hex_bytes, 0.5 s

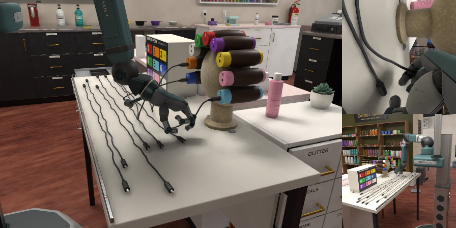R 40 339 731, 33 74 -58, 89 -4 45, 12, tips 17 27 106, 18 66 107, 6 44 74. Camera 370, 1 36 93, 100 -2 0

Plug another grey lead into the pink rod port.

8AC7FA8B97E37EE7F1DC18007F180E7FB81780B800800800
